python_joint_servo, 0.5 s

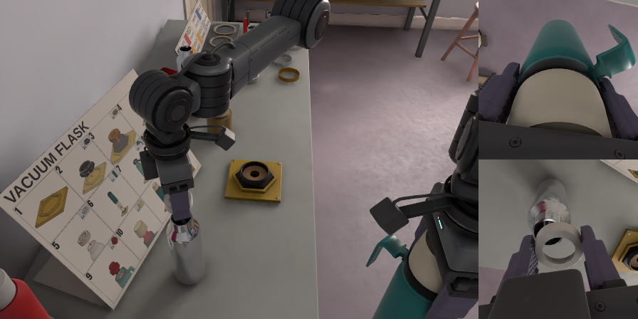R joints 29 0 -3 67 12 -97 25, 591 -244 213, 0 -1 -100, -56 -83 1, 48. L joints 28 3 -25 86 34 -115 111, 545 149 304, 0 0 -100, -85 -53 0, 79. Torso joints 652. Base. Camera 883 125 738, -57 -45 -68, -62 78 0
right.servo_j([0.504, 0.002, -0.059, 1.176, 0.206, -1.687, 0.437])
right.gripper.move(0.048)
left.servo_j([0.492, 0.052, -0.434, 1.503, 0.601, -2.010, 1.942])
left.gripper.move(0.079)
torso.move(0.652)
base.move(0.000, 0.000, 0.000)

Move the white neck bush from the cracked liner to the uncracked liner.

right.servo_j([0.538, -0.021, -0.048, 1.038, 0.200, -1.577, 0.443])
right.gripper.move(0.045)
left.servo_j([0.494, 0.052, -0.433, 1.503, 0.601, -2.012, 1.942])
left.gripper.move(0.071)
